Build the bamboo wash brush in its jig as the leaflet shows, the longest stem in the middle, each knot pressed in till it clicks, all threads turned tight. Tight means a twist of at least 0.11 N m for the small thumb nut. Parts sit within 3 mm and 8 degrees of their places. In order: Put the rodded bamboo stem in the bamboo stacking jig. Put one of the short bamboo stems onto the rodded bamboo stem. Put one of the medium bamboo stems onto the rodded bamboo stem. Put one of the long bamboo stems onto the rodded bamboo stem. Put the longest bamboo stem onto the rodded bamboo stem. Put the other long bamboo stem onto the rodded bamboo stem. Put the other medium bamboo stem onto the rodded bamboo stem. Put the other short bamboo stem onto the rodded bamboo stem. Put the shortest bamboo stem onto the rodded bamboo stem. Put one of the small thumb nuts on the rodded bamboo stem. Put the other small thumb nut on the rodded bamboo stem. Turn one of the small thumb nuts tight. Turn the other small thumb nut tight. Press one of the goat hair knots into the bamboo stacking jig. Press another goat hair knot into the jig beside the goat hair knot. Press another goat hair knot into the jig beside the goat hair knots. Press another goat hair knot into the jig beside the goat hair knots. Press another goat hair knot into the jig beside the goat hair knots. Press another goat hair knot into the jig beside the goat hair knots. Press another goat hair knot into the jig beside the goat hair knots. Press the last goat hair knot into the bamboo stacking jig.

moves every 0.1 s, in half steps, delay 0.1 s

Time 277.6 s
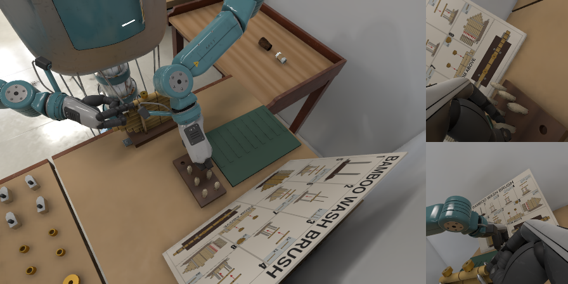C557 R455616345582524552555491417000t521544580i517547624m506543575e332595348 L500638321519598510455500589001t515466624i516444625m507456569e520568396

Ri501494497
Ri501494497 Lm500500497
Ri501495497
Ri501495498 Lm500500497
Ri501496498
Ri501496498
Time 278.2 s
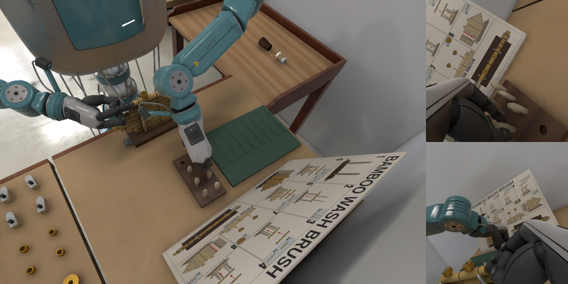C557 R454616345582524552555491417000t521544580i517548624m506543575e332595348 L500638321519598510455500589001t515466624i518444626m507455563e520568396

Ri500497498 Lm500499499
Ri500498498
Ri500498499
Ri500499499 L498492501
Ri500499499 L498478501t503484494e506482498
Ri500499499 L500458503
Ri500500499 L500440503500500503500
Ri500500499 L504440522494496515500
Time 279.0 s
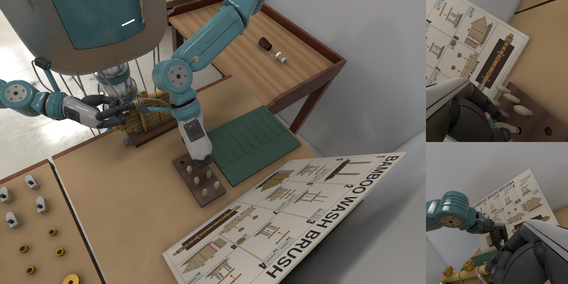C557 R454616345582524552555491417000t521544580i517549625m506543575e332595348 L500632322518598509455500589001t515465624i518444626m507455563e522563397

Ri500500499 L506458555483492538500
Ri500500499 L511480582474490555500t504484495e586512625
Ri500501499 L512498596470488563500e578526657
L512508599468488567500e557528672
Ri499501500 L510514600467488570500e535522679
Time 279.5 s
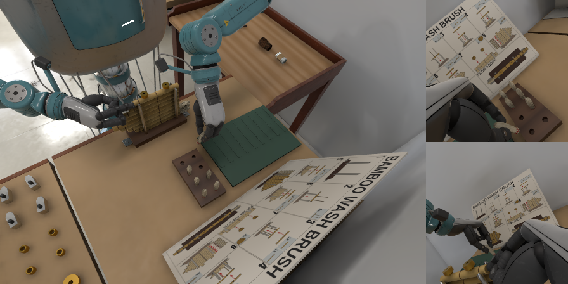C557 R454616345582524552555491417000t521544580i517549625m506543575e331595348 L500625338478597488448498585001t516465624i518444626m507455563e540567430

Ri499502500 L508516601467488570500e514514675
L508516601466486568500e494508662
L505516594470488563500e480508637
L502518579475490554500e471514604
Ri499502500 L499520566478492547500
